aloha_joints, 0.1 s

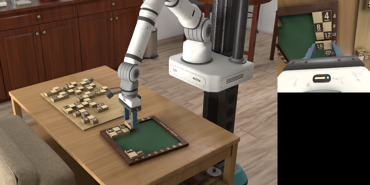R joints -16 47 98 0 35 24, 599 156 49, 0 0 -100, -14 -99 0, 54. Torso joints 562. Base. Camera 1389 1277 835, -54 -72 -43, -80 60 -2
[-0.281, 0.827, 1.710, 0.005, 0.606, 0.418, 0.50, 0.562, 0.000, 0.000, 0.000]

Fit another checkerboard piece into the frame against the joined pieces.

[-0.281, 0.832, 1.708, 0.005, 0.604, 0.417, 0.41, 0.562, 0.000, 0.000, 0.000]
